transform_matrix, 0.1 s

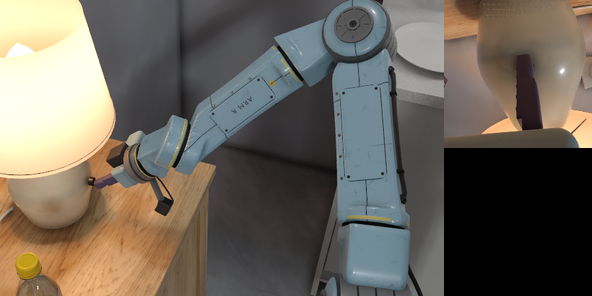R 544 -191 94, 77 7 -64, -9 100 0, 72. Camera 142 450 891, 20 -69 -70, -95 -30 3
matrix: -0.637 -0.089 0.766 0.544 -0.055 0.996 0.070 -0.191 -0.769 0.002 -0.639 0.094; gripper: 0.072

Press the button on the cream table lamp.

matrix: -0.636 -0.088 0.767 0.528 -0.054 0.996 0.070 -0.192 -0.770 0.003 -0.638 0.095
